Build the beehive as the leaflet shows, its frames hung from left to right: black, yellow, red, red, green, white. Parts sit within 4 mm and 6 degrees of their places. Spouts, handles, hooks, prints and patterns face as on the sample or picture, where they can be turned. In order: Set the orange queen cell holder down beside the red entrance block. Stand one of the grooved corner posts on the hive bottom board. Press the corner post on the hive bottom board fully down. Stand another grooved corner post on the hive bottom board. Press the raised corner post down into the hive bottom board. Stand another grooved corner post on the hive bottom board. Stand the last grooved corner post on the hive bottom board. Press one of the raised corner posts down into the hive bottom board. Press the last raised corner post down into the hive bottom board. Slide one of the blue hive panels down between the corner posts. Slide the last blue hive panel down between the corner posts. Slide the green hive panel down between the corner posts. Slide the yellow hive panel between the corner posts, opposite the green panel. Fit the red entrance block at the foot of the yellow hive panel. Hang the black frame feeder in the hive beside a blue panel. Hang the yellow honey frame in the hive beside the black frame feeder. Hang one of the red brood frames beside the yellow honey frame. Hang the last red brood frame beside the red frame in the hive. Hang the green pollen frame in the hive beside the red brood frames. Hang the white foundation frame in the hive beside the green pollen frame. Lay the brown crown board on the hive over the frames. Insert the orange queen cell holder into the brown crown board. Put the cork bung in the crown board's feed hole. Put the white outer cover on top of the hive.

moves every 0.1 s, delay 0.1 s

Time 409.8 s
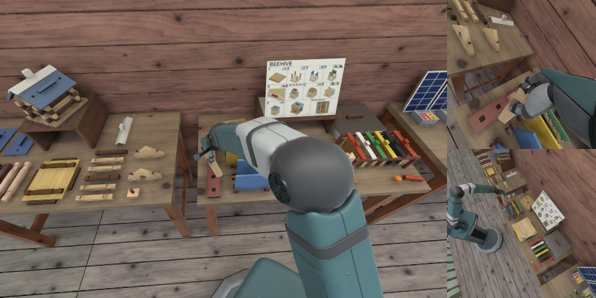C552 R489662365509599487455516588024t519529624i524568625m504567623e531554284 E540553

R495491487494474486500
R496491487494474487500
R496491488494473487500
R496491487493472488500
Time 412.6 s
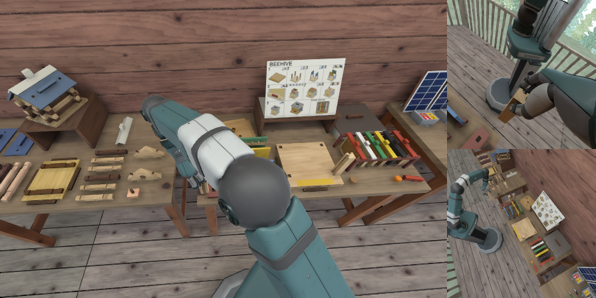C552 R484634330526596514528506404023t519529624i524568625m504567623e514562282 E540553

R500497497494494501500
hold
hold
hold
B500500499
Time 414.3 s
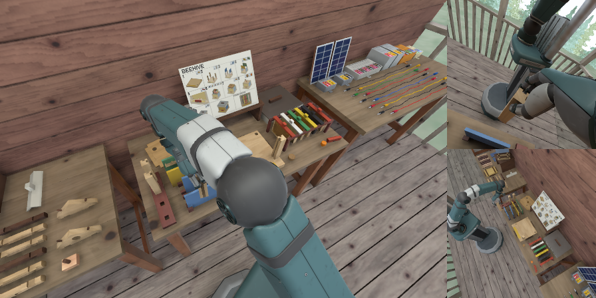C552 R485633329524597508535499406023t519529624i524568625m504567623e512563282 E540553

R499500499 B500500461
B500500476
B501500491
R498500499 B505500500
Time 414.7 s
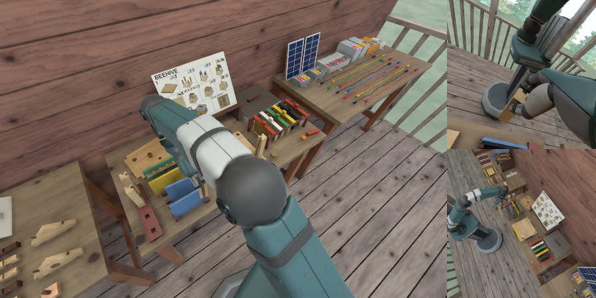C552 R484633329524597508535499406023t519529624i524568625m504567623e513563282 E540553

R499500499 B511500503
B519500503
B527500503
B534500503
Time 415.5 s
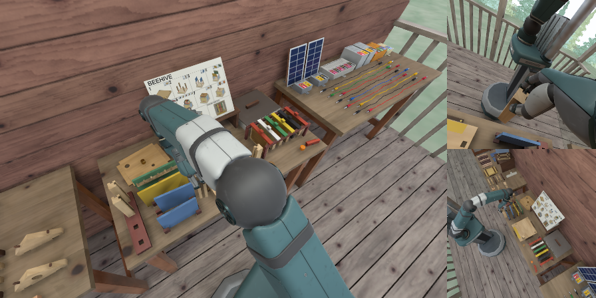C552 R484633329524597509536500407023t519529624i524568625m504567623e512563281 E540553

B562500511
B566500513
B569500514
B572501516
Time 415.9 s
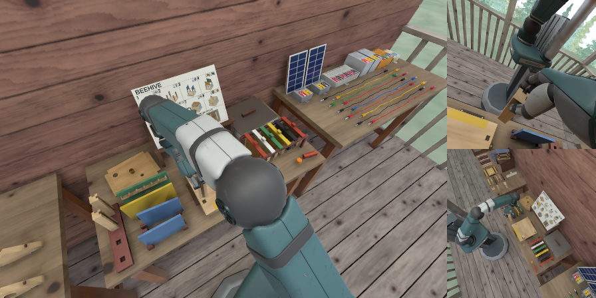C552 R484633329524597509536500407023t519529624i524568625m504567623e511563280 E540553

B574501516
B575501516
B575501515
B574501516
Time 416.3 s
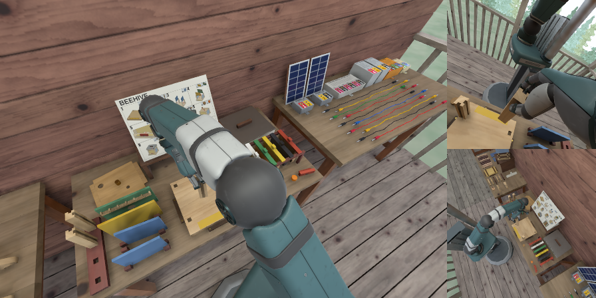C552 R484633329524597509536500407023t519529624i524568625m504567623e511563279 E540553

B573501516
B572501516
B568501515
B565501514
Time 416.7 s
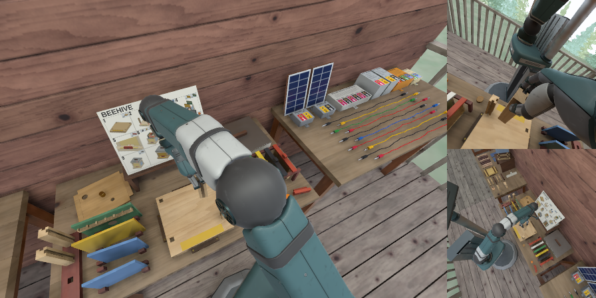C552 R484633329524597508536499407023t519529624i524568625m504567623e511563280 E540553

B560501513
B556500512
B550500510
B544500510
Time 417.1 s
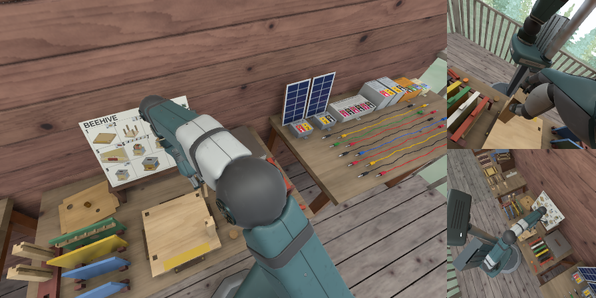C552 R484633329524597508536499407023t519529624i524568625m504567623e512563280 E540553

R499499499 B538500510
B531500507
B524500506
B516500504
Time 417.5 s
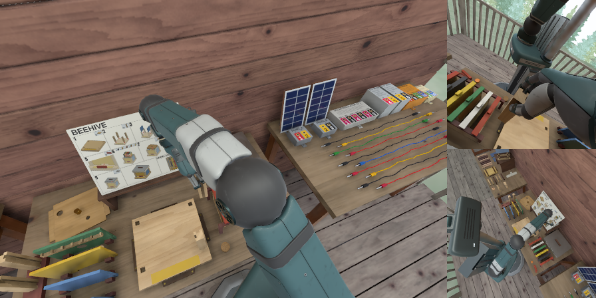C552 R484633329524597508536499407023t519529624i524568625m504567623e512563281 E540553

B509500503
hold
hold
hold
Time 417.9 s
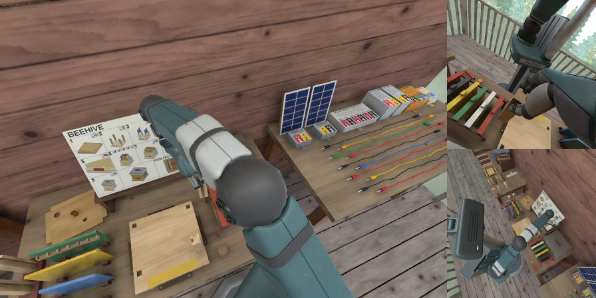C552 R484633329524597508536499407023t519529624i524568625m504567623e513563282 E540553

hold
hold
R495509501500499500500
R489520502
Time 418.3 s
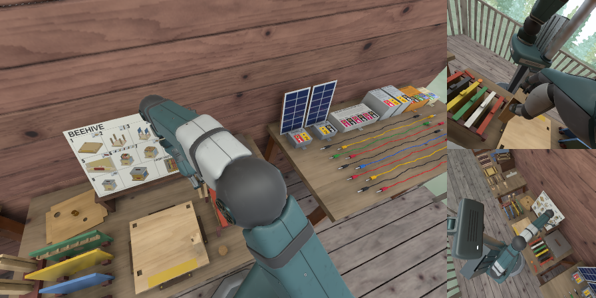C552 R484633329524597509536500407023t519529624i524568625m504567623e513563282 E540553

R482533504501498500500
R477542505501497501500
R475547505501496501500
R475547505501496501500
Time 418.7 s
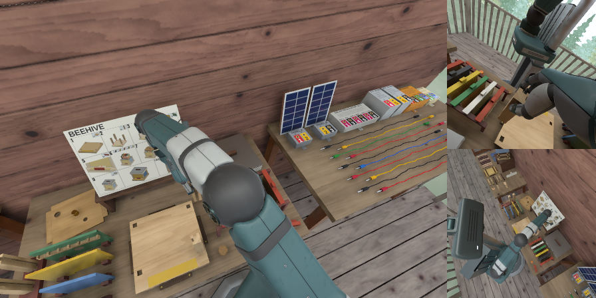C552 R476648331523597510539500408023t519529624i524568625m504567623e508572285 E540553

R475546505501497501500
R477543505501497501500
R483534503
R490523502
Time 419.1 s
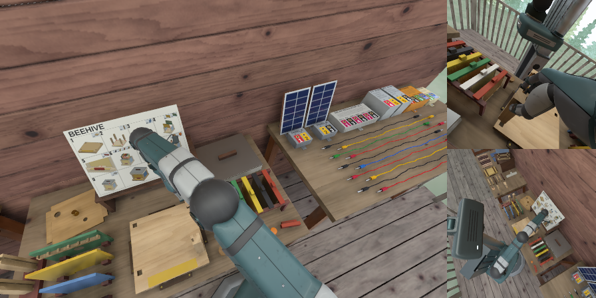C552 R466667332522597512543501410023t519529624i524568625m504567623e500591289 E540553

R497511501
hold
R500500500
hold
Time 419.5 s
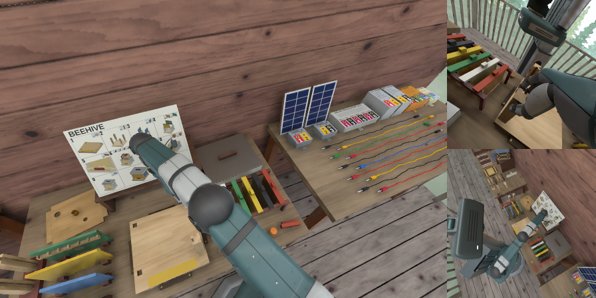C552 R464671333522597512543502410023t519529624i524568625m504567623e498598289 E540553

hold
R500499500500500500500
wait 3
R500501500
R500502500499499500500
R500504499
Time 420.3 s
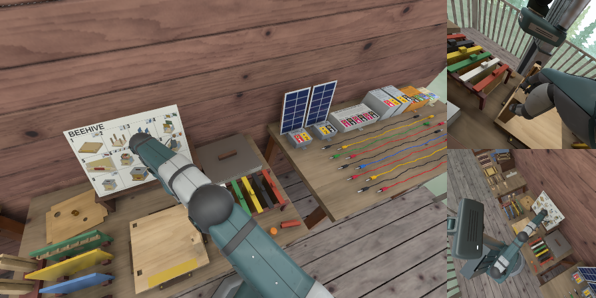C552 R464671333522597513543502410023t519529624i524568625m504567623e498598289 E540553

R500504499
R500505500
R500507500
R501509500
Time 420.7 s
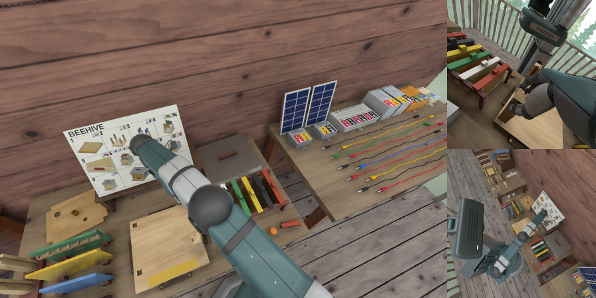C552 R464673333522597512544501410023t519529624i524568625m504567623e497600289 E540553

R501511500
hold
R500507500
hold
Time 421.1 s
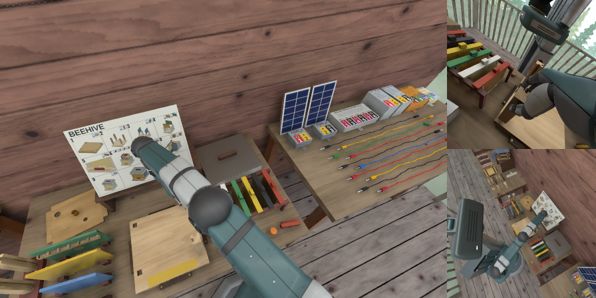C552 R464676333522597512544501410023t519529624i524568625m504566622e497602290 E540553

hold
hold
R500502500t500524491i498488497m500490496
R501500500t500508498i499496499m500496499
Rt500499500i500501500m500501500
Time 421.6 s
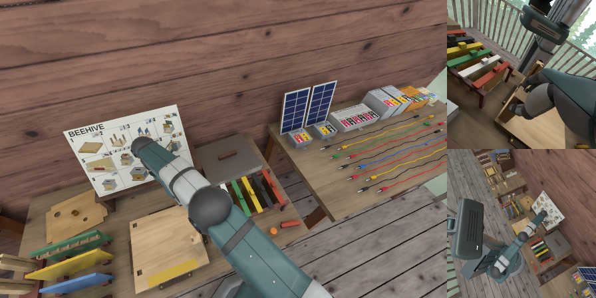C552 R464676333522597512544501410024t519529624i524568625m504566622e497602290 E540553

R500499500t500497500i501503500m500503500
R500491500t500496500i501505500m500505500
R500482500501501500500t498481499i500518500m500516502
R500479499505504500500t497470499i498528500m500528503
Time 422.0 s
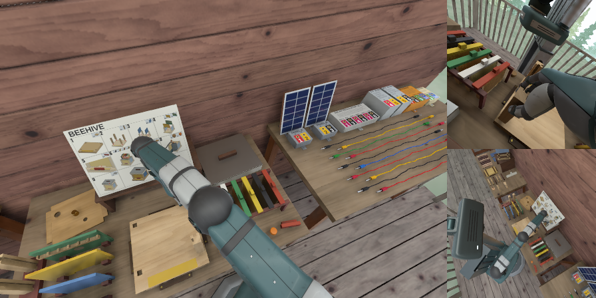C552 R464674333522597512544501410030t519525625i525571625m504569622e497600289 E540553

R500482498510509500500t497473499i497521500
R500488498515515500500t498484500i497513500m500515501
R499493499519520500500i498504500m500506500
R498496499520523501500
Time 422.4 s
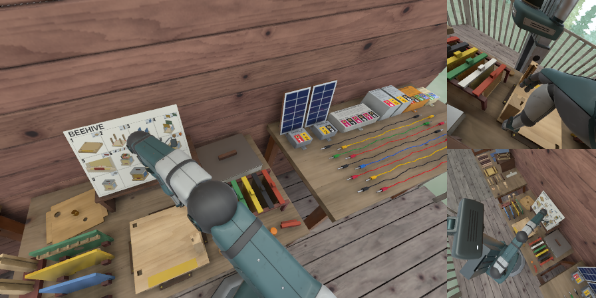C552 R464667333524595522533513407086t516496624i522598625m504596626e499588287 E540553

R498497499520524503500
R499498499519525504500
R500498500518526505500
R500499501516526506500
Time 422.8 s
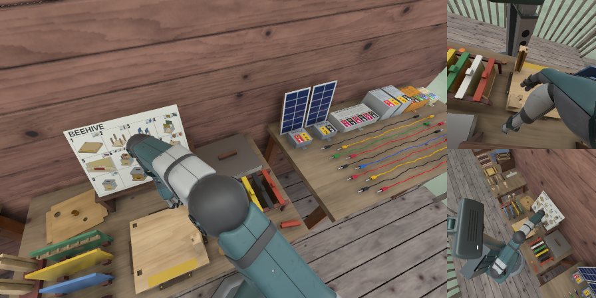C552 R463666333532587539499541409090t515494625i521599626m504599626e502575282 E540553

R499499501515527507500
R499499501514527508500
R499498501513527509500
R500498502512527510500
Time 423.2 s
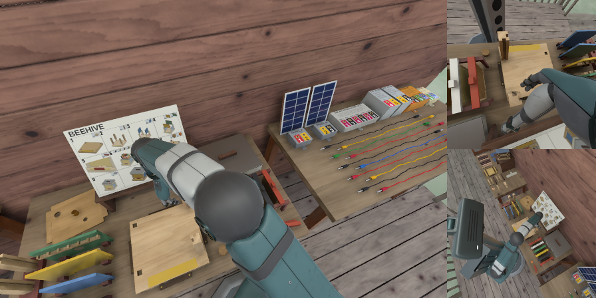C552 R463665333540581543462558428090t515494625i521599626m504599626e506565278 E540553

R499499502511528511500
R499499501510528512500
R499498501509527513500
R499498501508527514500
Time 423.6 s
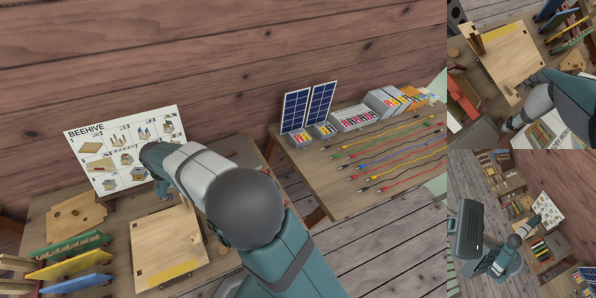C552 R462665334544581539430558459090t515494625i521599625m504599626e511558275 E540553

R499498501507527514500
R500499501505527515500
R500499501505526516500
R500498501505526518500
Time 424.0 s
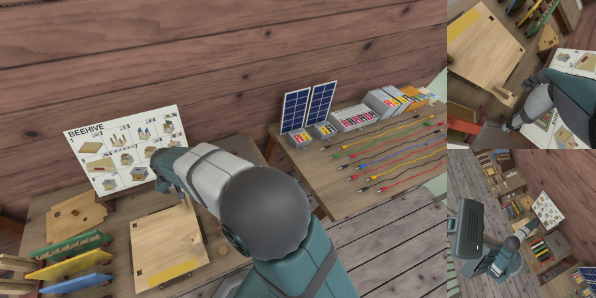C552 R462664334541586530410544497090t515494625i521599625m504599626e515553272 E540553

R501498500504525519500
R501498501503525519500
R501499501502524520500
R501500501501523521500
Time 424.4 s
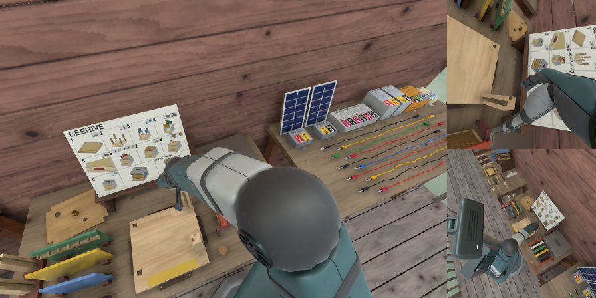C552 R462664334526594522407518533090t515494625i521599625m504599626e520548269 E540553

R502499501500523522500
R502500501500521522500
R502501501500519522500
R502502500499515519500
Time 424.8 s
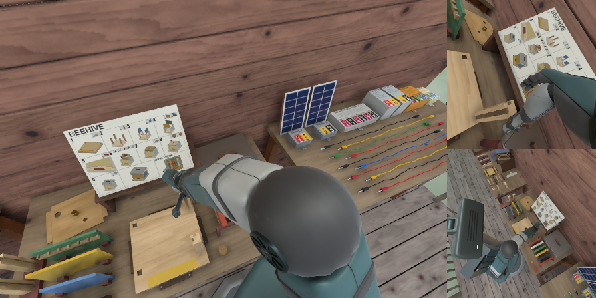C552 R461664335502598518422491562090t515494625i521599625m504599626e522546268 E540553

R502502500499511514500
hold
R500501501500502502500
R500500500
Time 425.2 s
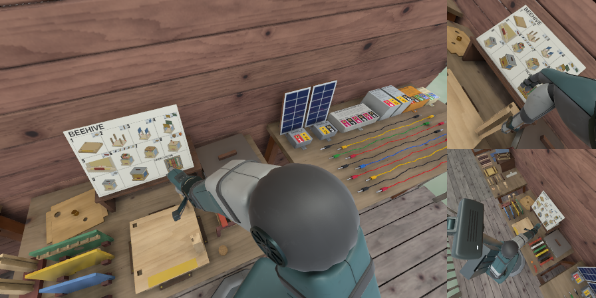C552 R461664335485597518437477574090t515494625i521599625m504599626e522547269 E540553

hold
R500501500
R500510500
R500520500
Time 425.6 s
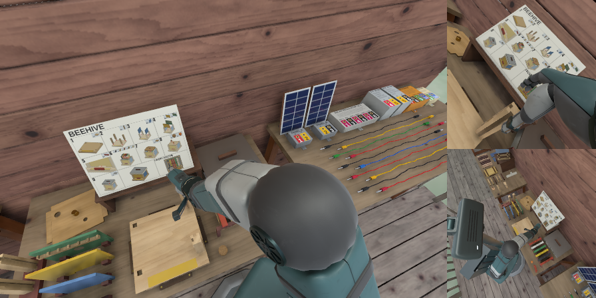C552 R461665335485597518437477574090t515494625i521599625m504599626e522547269 E540553

R500527500
R500532500
R501533499
R501532499
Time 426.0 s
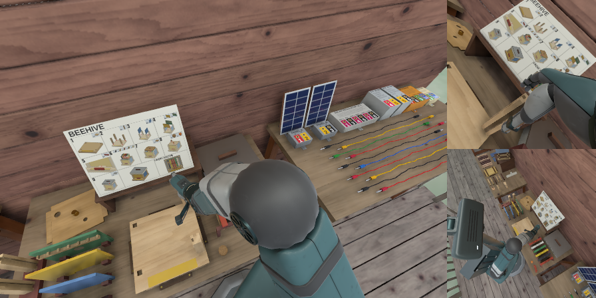C552 R461677335485597517437477574090t515494625i521599625m504599626e518553275 E540553

R501526500
R500520500
R500515500
R500513499
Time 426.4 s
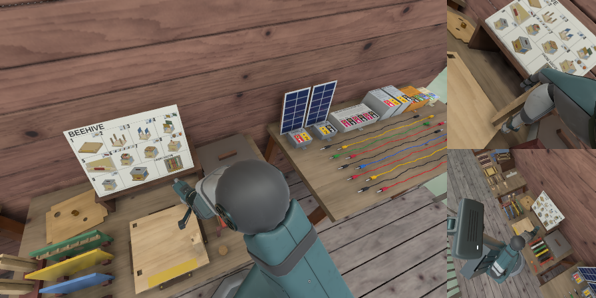C552 R461687335485597518437477574090t515494625i521599625m504599626e513561280 E540553

R500515498500500500500
R500519498
R501521498
R501521498
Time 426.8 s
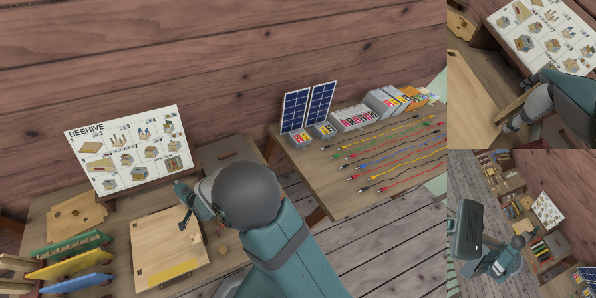C552 R461690335484597518437476574090t515494625i521599625m504599626e511564282 E540553

hold
R502518498
hold
hold
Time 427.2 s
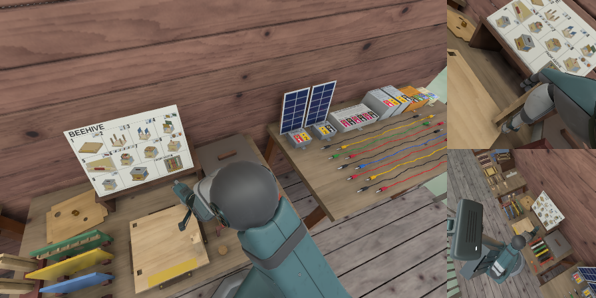C552 R460690335483597519437475574090t515494625i521599625m504599626e510565283 E540553

hold
R501501499
R501486499
R500476501
R501471501
